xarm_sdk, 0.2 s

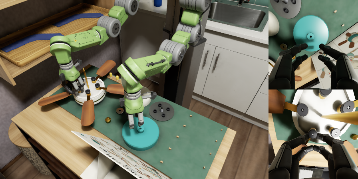R 649 0 108, 0 0 -100, -45 89 0, 14, tips 17 -16 145, 18 14 145, -18 4 141, -18 -5 141. L 535 349 139, -1 0 -100, 40 92 0, 31, tips 19 23 146, 18 -23 147, -18 -24 147, -18 23 146. Base. Camera 812 760 786, -41 -59 -69, -81 59 -3
right.set_servo_cartesian([648.8, -0.1, 108.3, 179.9, 0.3, -153.0])
right.set_gripper_position(96)
right.move_thumb(17.5, -15.8, 145.5)
right.move_index(18.4, 14.4, 145.5)
right.move_middle(-18.4, 4.2, 140.8)
right.move_ring(-18.4, -4.9, 140.8)
left.set_servo_cartesian([534.7, 349.1, 139.0, -179.9, -0.3, 156.4])
left.set_gripper_position(207)
left.move_thumb(18.8, 23.4, 146.4)
left.move_index(18.4, -23.3, 146.8)
left.move_middle(-18.4, -23.8, 146.7)
left.move_ring(-18.4, 22.8, 146.4)
base.move(0.0, 0.0, 0.0)

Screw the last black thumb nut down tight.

right.set_servo_cartesian([645.8, 0.0, 109.1, 179.8, -0.1, -153.0])
right.set_gripper_position(13)
right.move_thumb(17.5, -16.8, 145.5)
right.move_index(18.4, 13.5, 145.5)
right.move_middle(-18.4, 3.2, 140.8)
right.move_ring(-18.4, -3.9, 140.8)
left.set_servo_cartesian([533.9, 348.9, 139.6, -179.9, -0.2, 156.4])
left.set_gripper_position(211)
left.move_thumb(18.8, 24.0, 147.1)
left.move_index(18.4, -23.4, 146.7)
left.move_middle(-18.4, -23.5, 146.7)
left.move_ring(-18.4, 23.2, 146.5)
base.move(-0.1, 0.0, 0.0)
